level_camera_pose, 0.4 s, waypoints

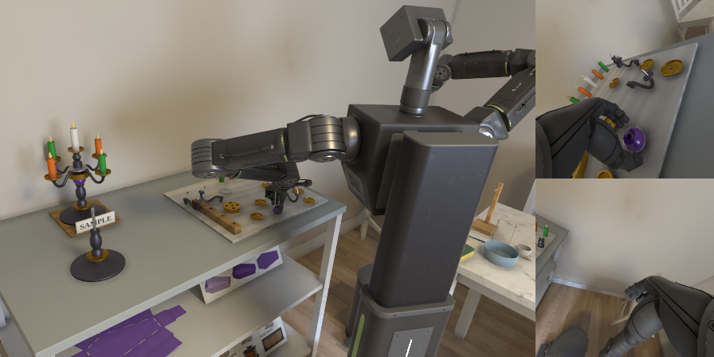R 559 359 1463, 0 100 0, -24 0 97, 81, tips 13 -10 103, 18 89 104, 3 90 105, -11 90 102, -24 88 86. L 94 686 1272, 0 100 0, 25 0 -97, 48, tips 12 -9 105, 20 -70 105, 5 -70 106, -8 -34 55, -18 -33 49. Base. Camera 1543, 4 42 91, 100 -9 0
R640590616500600500476500597081t500500500i500500500m500500500r500500500l500500500 L524671568500600500525500403048t500500500i500500500m500500500r500500500l500500500 B500500500

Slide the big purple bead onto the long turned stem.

L524674568500600500525500403033t500493500i500509500m500510500
